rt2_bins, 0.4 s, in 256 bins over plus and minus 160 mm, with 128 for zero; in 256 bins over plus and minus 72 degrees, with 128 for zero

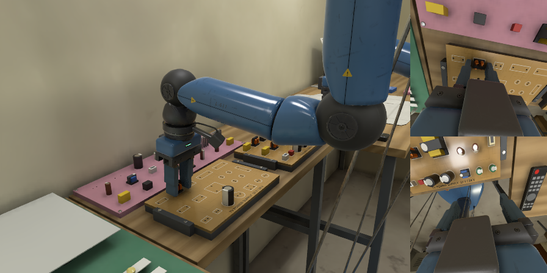R 230 -250 93, 0 0 -100, 0 -100 0, 94. L 402 237 29, 9 0 -100, 0 -100 0, 34. Camera -67 723 382, 59 -74 -34, -79 -61 -4

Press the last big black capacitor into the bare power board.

0 128 128 128 128 128 128 0 128 127 138 128 128 128 158
